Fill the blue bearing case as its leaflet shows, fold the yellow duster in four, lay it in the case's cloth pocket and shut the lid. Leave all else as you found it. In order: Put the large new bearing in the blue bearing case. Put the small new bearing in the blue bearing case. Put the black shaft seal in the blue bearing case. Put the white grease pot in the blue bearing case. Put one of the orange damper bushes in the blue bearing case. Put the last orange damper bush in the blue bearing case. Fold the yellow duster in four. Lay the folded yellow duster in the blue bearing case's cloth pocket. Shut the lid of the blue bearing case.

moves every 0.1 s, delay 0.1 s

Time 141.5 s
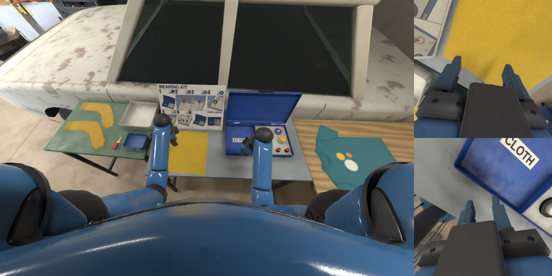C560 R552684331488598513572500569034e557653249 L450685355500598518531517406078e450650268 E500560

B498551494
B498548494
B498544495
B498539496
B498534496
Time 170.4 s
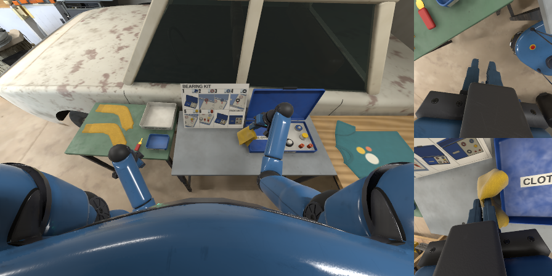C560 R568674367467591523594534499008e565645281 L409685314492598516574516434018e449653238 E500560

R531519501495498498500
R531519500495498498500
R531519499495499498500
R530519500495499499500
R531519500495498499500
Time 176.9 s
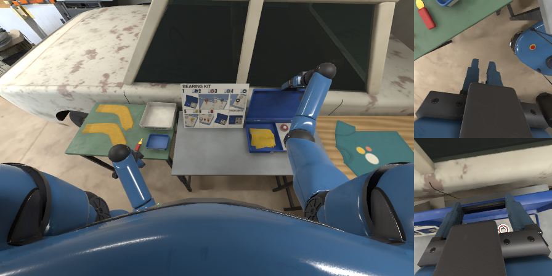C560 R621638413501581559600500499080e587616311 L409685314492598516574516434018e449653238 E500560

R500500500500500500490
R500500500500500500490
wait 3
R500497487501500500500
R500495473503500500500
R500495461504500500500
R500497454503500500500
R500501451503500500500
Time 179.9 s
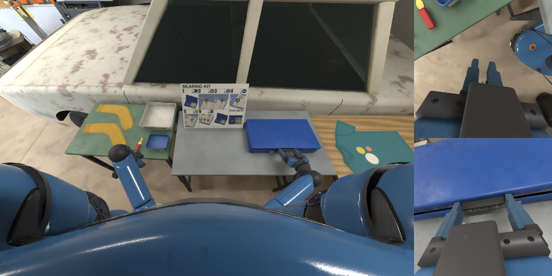C560 R620693337501553585600500499080e552653245 L409685314492598516573516434018e449653238 E500560

hold
hold
R498499501500500500514
hold
hold
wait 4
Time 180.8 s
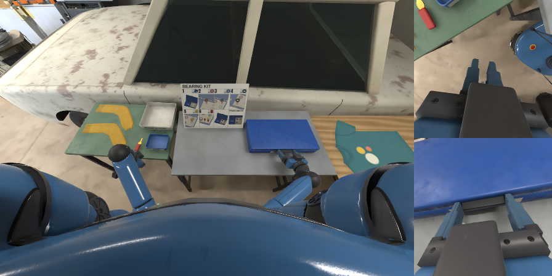C560 R620695337501553585600500499080e553653245 L409685314492598516573516434018e449653238 E500560

hold
R500500499
R501497496
R501491492
R500483491
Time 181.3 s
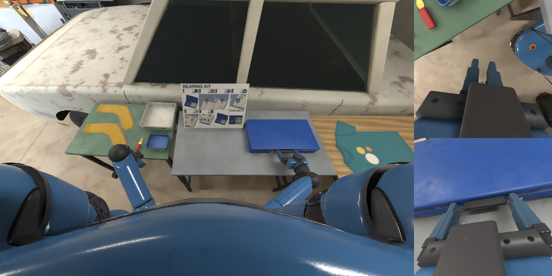C560 R620694336501553585600500499094e552653245 L409685314492598516574516434018e449653238 E500560

R500476492
R500469495
R500466498
R500469500
R500475500
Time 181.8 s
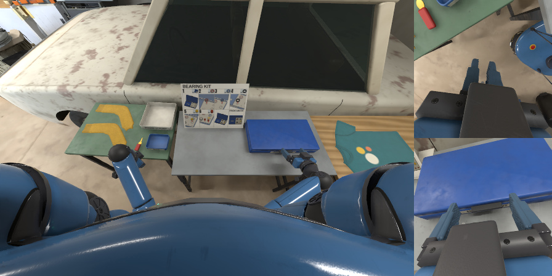C560 R620679333501553585600500499094e550653244 L409685314492598516574516434018e449653238 E500560

R500486500
hold
hold
hold
hold
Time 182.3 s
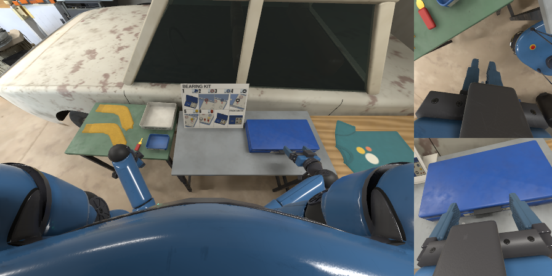C560 R620674333501553585600500499094e551653244 L409685314492598516574516434018e449653238 E500560

hold
hold
hold
hold
hold
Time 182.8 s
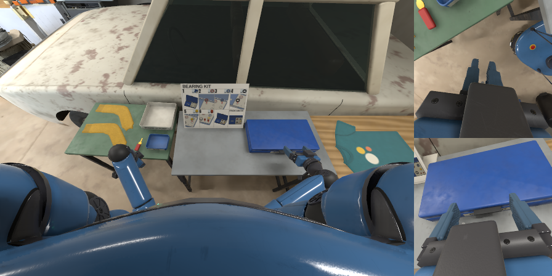C560 R620674333501553585600500499094e551653244 L409685314492598516574516434018e449653238 E500560

done
